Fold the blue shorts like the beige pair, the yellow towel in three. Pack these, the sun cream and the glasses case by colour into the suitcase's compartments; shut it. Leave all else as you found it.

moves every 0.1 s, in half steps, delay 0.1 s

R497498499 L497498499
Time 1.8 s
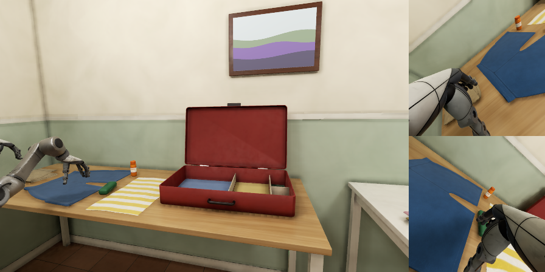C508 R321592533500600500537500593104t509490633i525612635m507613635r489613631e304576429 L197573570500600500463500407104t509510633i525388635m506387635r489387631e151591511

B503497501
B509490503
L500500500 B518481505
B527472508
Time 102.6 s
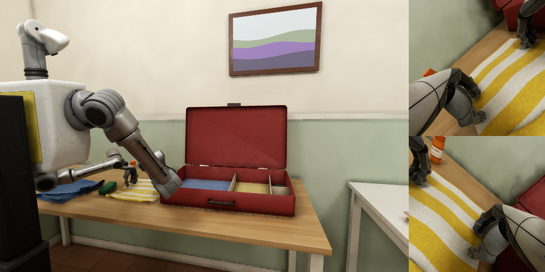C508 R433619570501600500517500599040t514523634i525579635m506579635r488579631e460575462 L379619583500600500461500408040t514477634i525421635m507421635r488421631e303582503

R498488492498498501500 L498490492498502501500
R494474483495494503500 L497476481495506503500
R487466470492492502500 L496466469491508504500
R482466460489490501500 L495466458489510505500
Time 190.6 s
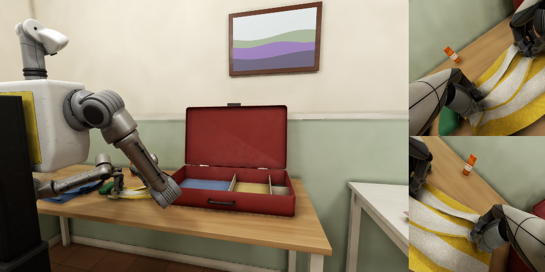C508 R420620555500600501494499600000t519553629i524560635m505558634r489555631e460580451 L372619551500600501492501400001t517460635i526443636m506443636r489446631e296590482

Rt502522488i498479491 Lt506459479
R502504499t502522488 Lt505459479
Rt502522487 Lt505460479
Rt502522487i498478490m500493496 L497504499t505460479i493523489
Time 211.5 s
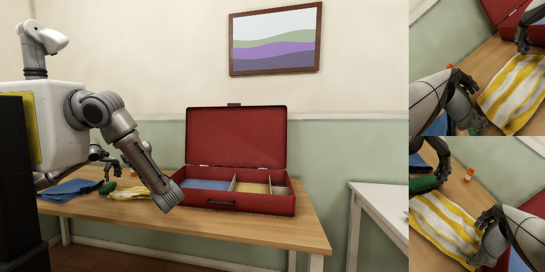C508 R418599536500600500494500600068t512509634i525593635m506593635r489594631e464581442 L367596549500600500464500407067t512490634i525408635m507407635r488407631e288586489

R483482466500476500500 L508464512502528499500
R483482466500476500500 L509464513500530500500
R481482467498474501500 L510464515500532500500
R481484467498472501500 L510464515500532500500
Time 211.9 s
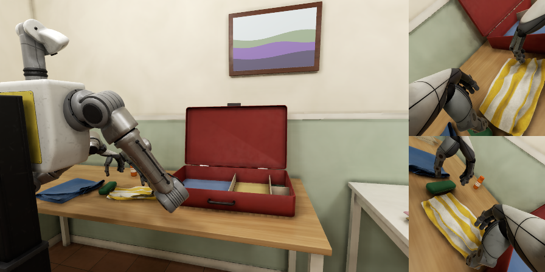C508 R415596530500600500479500598069t512508634i525593635m506594635r489594631e468579440 L368590551499600500448500414069t512492634i525406635m507406635r488406631e286583497

R480486470500470500500 L511464517499534498500
R480490474500470500500 L514466520499536498500
R480492479500470500500 L513468522499536498500
R480496483498470501500 L514472524500538500500
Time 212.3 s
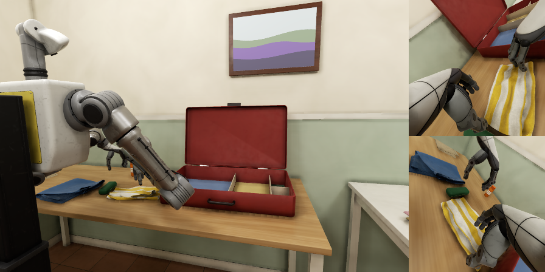C508 R410594524501600500457500590069t512508634i525593635m506594635r489594631e473576439 L372582556500600500427500432069t512492634i525406635m507406635r489406631e284577507

R479498486498468501500 L515474526500538500500
R478498487500468500500 L518474527499538498500
R477498489501468502500 L518474527499538498500
R475498490499470503500 L519476529499538498500
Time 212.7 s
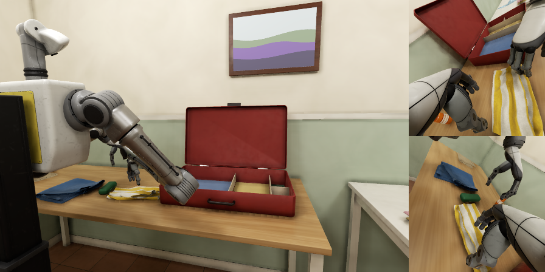C508 R407593521501600500440500580069t512508634i525593635m506594635r489594631e478572441 L375578560499600500413499452069t512492634i525406635m507406635r489406631e283569517

R473498491498470501500 L521476532501538497500
R471498492500470500500 L522478531501536497500
R471498496500470500500 L522480531500534500500
R471498496498472501500 L521482532500534500500
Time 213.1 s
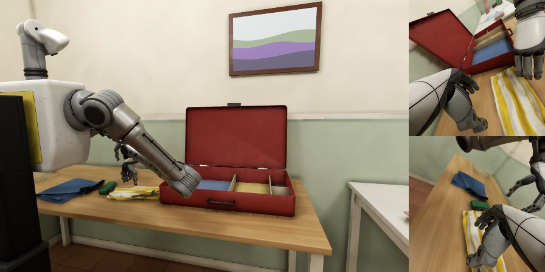C508 R401593520501600500424500565069t512508634i525593635m506594635r489594631e480568446 L379574567500600500403500477069t512492634i525406635m507406635r489406631e284560527

R472498498499474503500 L521482532500532500500
R472498498501476502500 L520484530499530498500
R472498498500476500500 L521486528499528498500
R475498499500478500500 L521488528501526497500
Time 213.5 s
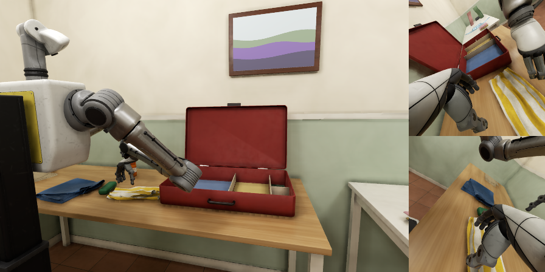C508 R395593520501600500412500547069t512508634i525593635m506594635r489594631e481566453 L384570575500600500400500503069t512492634i525406635m507406635r489406631e290552535

R477498503500480500500 L520492526502524499500
R479498502500482500500 L516494523500522500500
R480498501501484502500 L514494520500520500500
R483498502501486502500 L513494518500518500500
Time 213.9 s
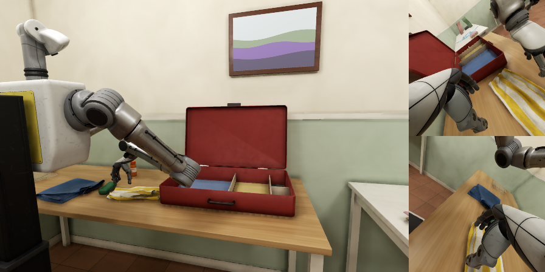C508 R390593521501600500406501534069t512508634i525593635m506594635r489594631e479563460 L388569580500600500402500520069t512492634i525406635m507406635r489406631e296546540

R485498501500488500500 L512494514502514499500
L506496508502508499500
L501496502
R499498498
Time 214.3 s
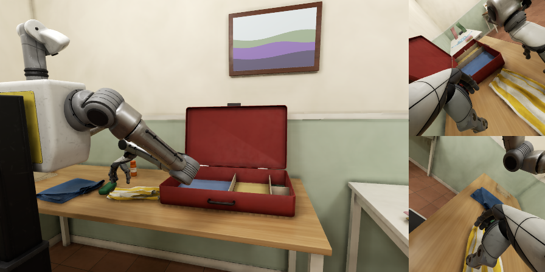C508 R388593521501600500404501528069t512508634i525593635m506594635r489594631e478562463 L391568583500600500404500528069t512492634i525406635m507406635r489406631e301542543

hold
hold
B500504500
B499511500
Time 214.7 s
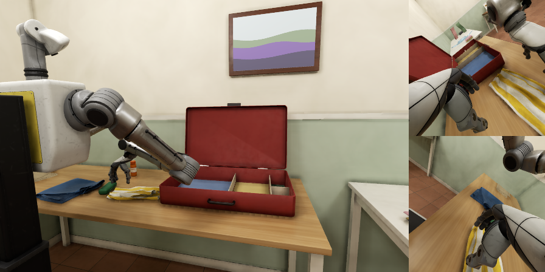C508 R388593521501600500404500528069t512508634i525593635m506594635r489594631e478562463 L390568583500600500404500528069t512492634i525406635m507406635r489406631e301542543

B498520500
B496528500
B495537501
B495544501
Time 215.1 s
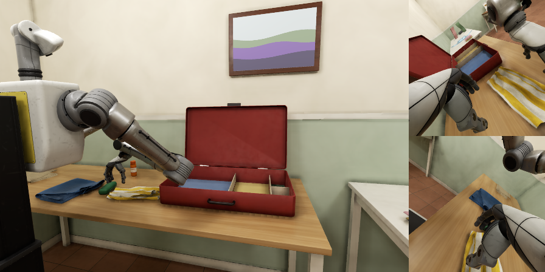C508 R379593523500600500404500528069t512508634i525593635m506594635r489594631e471562464 L382568585500600500404500528069t512492634i525406635m507406635r489406631e293542544

L496498497 B495551501
B494557500
B493562500
B492566501
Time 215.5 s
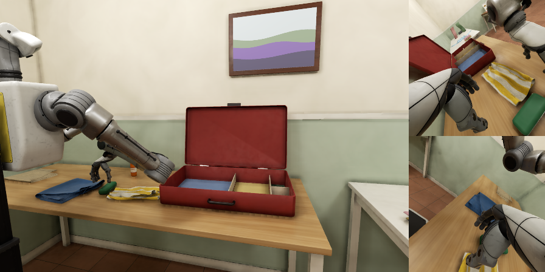C508 R358593527500600500404500528069t512508634i525593635m506594635r489594631e451562468 L360568588500600500404500528069t512492634i525406635m507406635r489406631e273542547

B491571501
B491573501
B492574501
B492575501
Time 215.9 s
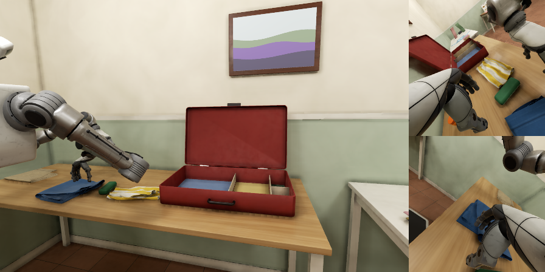C508 R332593530501600500404500528069t512508634i525593635m506594635r489594631e423562473 L334568592500600500404500528069t512492634i525406635m507406635r489406631e244542552

B492574501
B491573501
B492570501
B492567501
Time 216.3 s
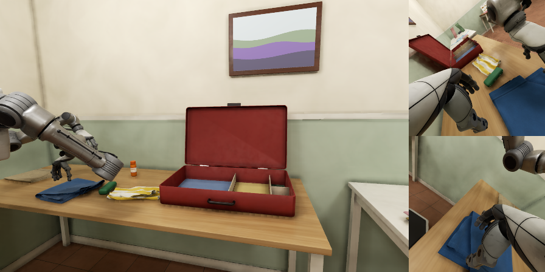C508 R298593537501600500404501528069t512508634i525593635m506594635r489594631e392562479 L300568599500600500404500528069t512492634i525406635m507406635r489406631e214542557

B493563501
B493557501
B494551500
B495544500
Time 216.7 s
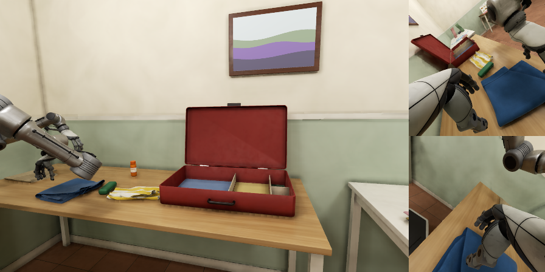C508 R272593541501600500404501527069t512508634i525593635m506594635r489594631e367562483 L274568603501600500404501527069t512492634i525406635m507406635r489406631e188542561

B496537500
B497529501
B498521501
B499512500
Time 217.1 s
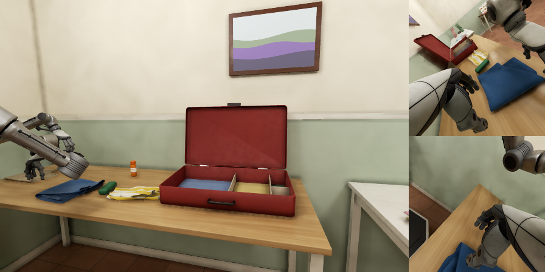C508 R259593543501600500404501527069t512508634i525593635m506594635r489594631e351562486 L261568605501600500404501527069t512492634i525406635m507406635r489406631e172542564

hold
hold
hold
hold
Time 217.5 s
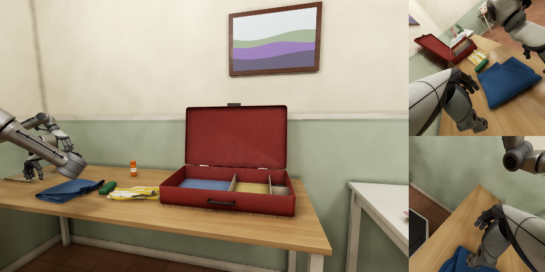C508 R257593544501600500404501527069t512508634i525593635m506594635r489594631e348562486 L258568606500600500404500527069t512492634i525406635m507406635r489406631e169542564

hold
R498504501 L503512496
R501508506 L513530496499500498500
R503514510499500498500 L523546493
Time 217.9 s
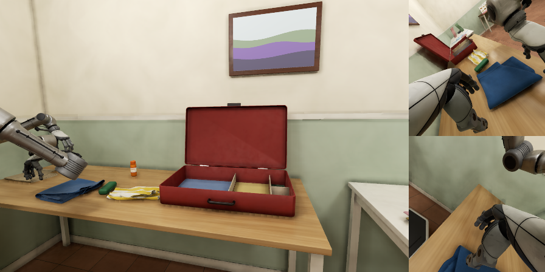C508 R257594544501600500404501527069t512508634i525593635m506594635r489594631e348562486 L259570605500600500404500527069t512492634i525406635m507406635r489406631e169543564

R504516512 L525556492500502496500
R503520514498500496500 L529566490500502496500
R503520514 L530572492500500496500
R501520515500502496500 L533572490500500496500
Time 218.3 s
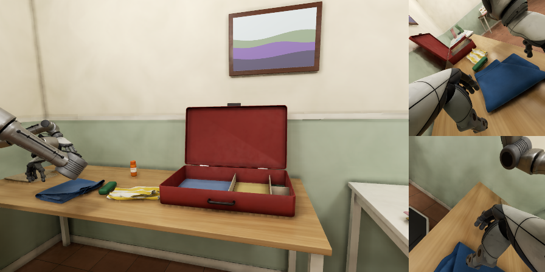C508 R257597546502600499404502527069t512508634i525593635m506594635r489594631e347562487 L264581604503600499404503528069t512492634i525406635m507406635r489406631e173548561

R503522514 L533572490499500494500
R503520514 L531568491
R503518514499500498500 L527562491500500496500
R502514513 L521550492
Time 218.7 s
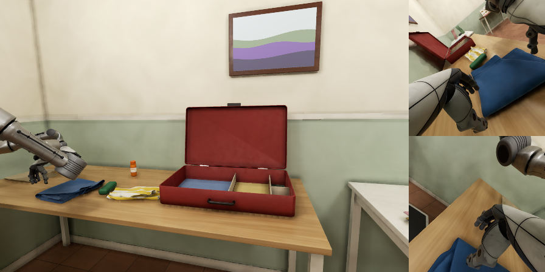C508 R258602550504600499404504528069t512508634i525593635m506594635r489594631e345563489 L271596603506600498404506528069t512492634i525406635m507406635r489406631e179553557

R499510507 L515538495501500497500
R499506503 L509520496
hold
hold
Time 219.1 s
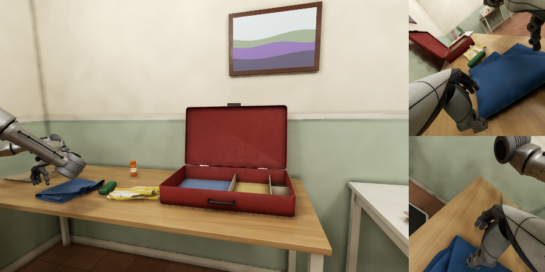C508 R259605552505600498404505528069t512508634i525593635m506594635r489594631e344563490 L275605602507600498404508528069t512492634i525406635m507406635r489406631e183556555

hold
L497498499
hold
L497498499
L497496499
hold
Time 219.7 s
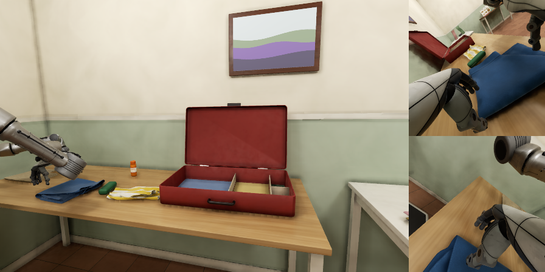C508 R259605552505600498404505528069t512508634i525593635m506594635r489594631e344563490 L275604602507600498404508528069t512492634i525406635m507406635r489406631e183556555

hold
hold
R504504500t500501500r500497500 L502504495t500498500i500501500r500502500
R510510502t500506500i500497500m500498500 L504512489t500493500i500503500m500501500
R515516504t500502500i500498500r500499500 L506518486499500498500t500498500i500502500
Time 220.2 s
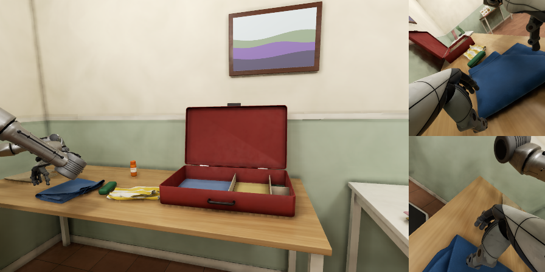C508 R259605552505600498404505528069t512508634i525593635m506594635r489594631e345563489 L275605602507600498404508528069t512491634i525407635m507406635r489406631e183556555

R517522503501502497500t500503500i500498500m500499500r500499500 L506522486t500497500i500502500r500501500
R514526502t500499500m500499500 L505526488t500502500m500502500
R510528502m500499500 L504528491500502500500
R505528502 L501528493
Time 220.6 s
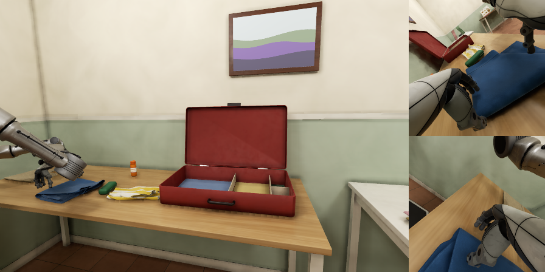C508 R263610553506600498404506529064t512511634i525591635m506592635r489591631e346564487 L276610600508600497404508528063t512488634i525409635m507408635r489408631e184558553

R500528500 L500526496
R497522499 L499522498
R498518496 L499518498
R498510496
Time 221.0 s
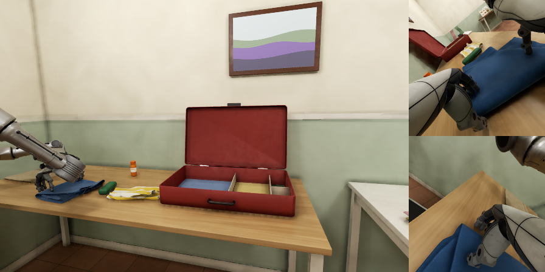C508 R263615553506600498404506529064t512511634i525591635m506592636r489591631e345565486 L277615599508600497405508529064t512489634i525409635m507409635r489408631e186559552

hold
hold
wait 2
R500500500 L499502498
R500502500 L499506498
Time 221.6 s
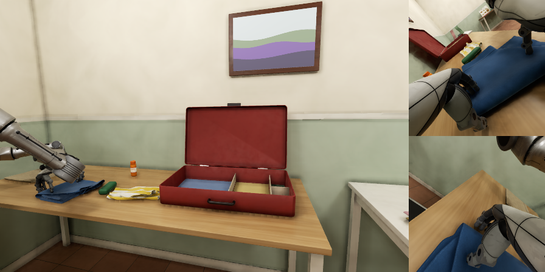C508 R263617553506600499404506529064t512511634i525591635m506592636r489591631e344566486 L276617599508600497405508529064t512489634i525409635m507409635r489408631e186559552

R499504498 L499506498
R498504496 L498506496
R499504498 L498506496i500499500
R499504498 L499506498
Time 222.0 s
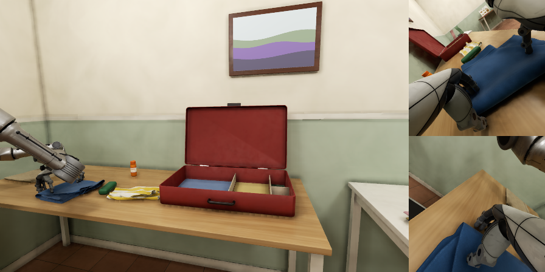C508 R263618553506600499404506529064t512511634i525591635m506592636r489591631e344566485 L277618599508600497405508529064t512489634i525409635m507409635r489408631e187559551

R499504498 L499506498
R499504498 L499508498
R499504498
L499506498
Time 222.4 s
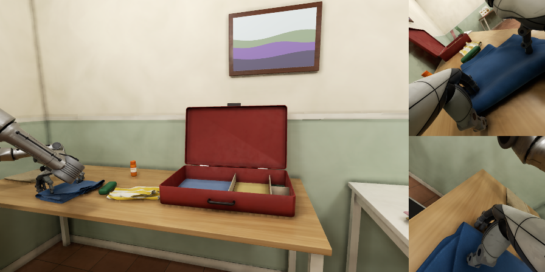C508 R263619553506600499404506529064t512511634i525591635m506592636r489591631e344566485 L277619599508600497405509529064t512489634i525410635m507409635r489408631e187560551

R500502500 Lm500499501
R500504500 Li501498500
hold
hold
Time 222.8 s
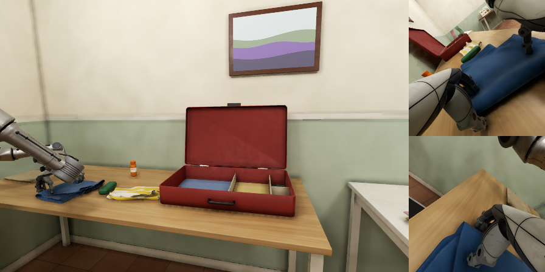C508 R263619553506600499404506529064t512511634i525591635m506592636r489591631e344566485 L277619599508600497405509529064t512489634i525410635m507409635r489408631e187560551

hold
Rt500501500i500498500m500498500r500499500 Lt500498500i500501500m500501500r500502500
Rt501505500i500495500m500495500r500495500 Lt501495500i500505500m500505500r500505500
Ri500495500m500495500 Li500505500r500505500
Rt501505500i500495500m500495500r500495500 Lt501495500i500505500m500505500r500505500
Rt501505500i500495500m500495500r500495500 L496504497t501495500i500505500m500505500r500505500
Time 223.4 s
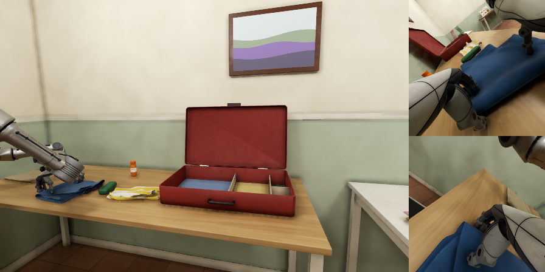C508 R263619553506600499404506529059t512512634i525587635m506587636r489587631e344566485 L277619599509600497405509529059t512487634i525412635m507411635r489412631e187560551

R499502498t501505500i500495500m500495500r500495500 Li500505500r500505500
Ri500495500m500495500r500495500 Lt501496500i500505500m500504500r500505500
Rt501505500i500495500m500495500r500495500 Lt501496500i500505500m500504500r500505500
R497504499t501506500i500495500m500495500r500495500 L496506500m500504500r500505500
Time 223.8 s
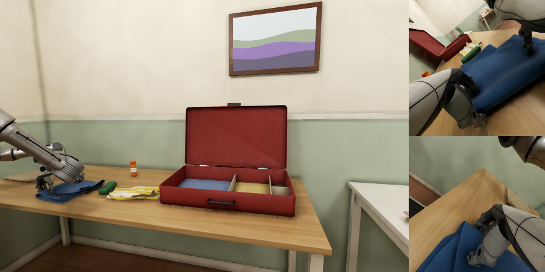C508 R263619553506600499404507529052t512513634i525582635m506582636r489582631e344566485 L277619599509600497405509529052t513482634i525414635m507414635r489417631e187560551

Ri500495500m500495500r500495500 Lt501497500i500505500m500504500r500505500
Rt500502500i500495500m500495500r500495500 Lt501497500m500504500r500505500
R499504498i500495500m500494500r500495500 Lt500497500i500505500m500504500r500505500
Ri500495500m500494500r500495500 Lt501497500i500505500m500504500r500505500
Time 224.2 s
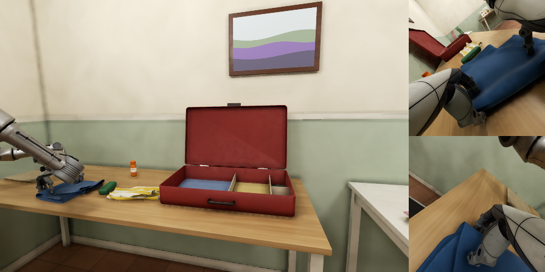C508 R263619553506600499404507529046t512513634i525575635m506575636r489575631e344566486 L278619599509600497405509529045t514478634i525417635m507417635r489423631e188560551

Ri500495500m500494500r500495500 L493508499t500497500i500505500m500504500r500505500
Ri500494500m500494500r500495500 Lt501497500i500506500m500504500r500506500
Ri500494500m500494499r500495500 Lt501497501m500504501r500506500
Ri500494500m500494499r500495500 Lt501497500i500506499m499504500r500506500
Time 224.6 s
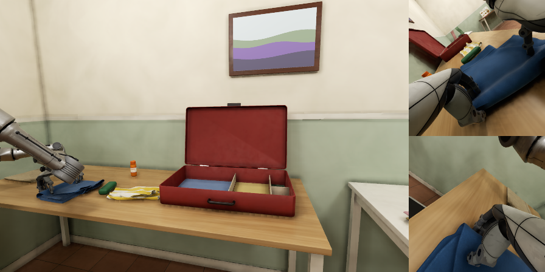C508 R263619553506600499404507529040t512512634i525569636m506568636r489569631e344566485 L277619599509600497405510529041t514476634i525418636m507419635r489428632e187560551

R499506498i500494499m500494499r500495500 Lt501496500i500501499m499505500r500507499
Ri500494500m500494500r500495500 L494508501t501495500m500505500r500507499
R499504498i500494500m500494500r500495500 L494506501m500505500r500506499
Ri499494499m500494499r500494500 Lt501495500i500499501m499500500r500506500
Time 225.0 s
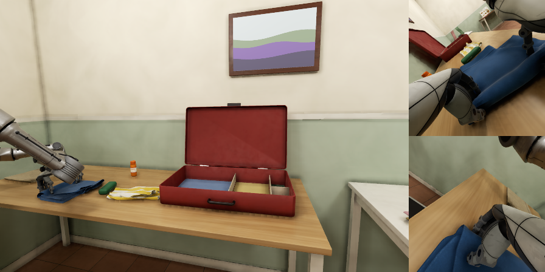C508 R263619553506600499404506529035t512512634i525563636m506563636r489565632e344566485 L277619599509600497405510529036t515473634i525420635m507422635r489434632e187560551

Ri499493499m500493499r500494500 Lt501495500r500505500
Ri500494499m500493499r500494499 Lt501495500r500506500
Ri500495499m500494499r500493499 L496508500t501494500r500507499
Rt501512500m500497499r500493499 L496508500t501493500r500503499
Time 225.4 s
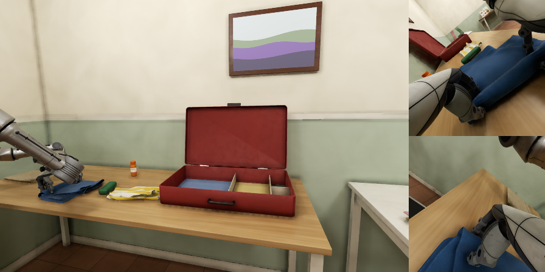C508 R263619553506600499404507529030t512511634i525557636m507557636r489559632e344566486 L277619599509600497405509529033t515469635i525419636m506421635r489439632e187560551

Rt503528497i497490496m499494497 L496506500t501493499
R500506500t504542490i495483492m499490494 Lt501492499
Rt505547486i494479490m499487493 Lt501491497i500505499m500502499r500486499
Rt504541487m499489495 Lt502478492i499513497m500506498
